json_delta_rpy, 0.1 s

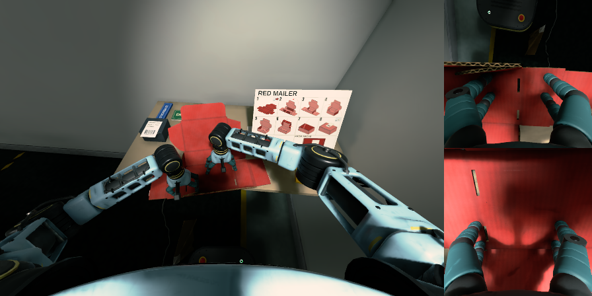R 483 6 14, 0 0 -100, -14 99 0, 112, tips 19 -66 131, 19 66 131, -19 66 131, -19 -66 131. L 378 155 24, 1 -4 -100, -14 99 -4, 80, tips 19 48 131, 19 -48 131, -19 -48 131, -19 48 131. Base. Head 0 52. Camera 126 1 618, 62 0 -79, 0 -100 0

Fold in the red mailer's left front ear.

{"right": {"grip": 0.91}, "left": {"position": {"x": 1.4, "y": 8.6, "z": 1.1}, "grip": 0.73}}
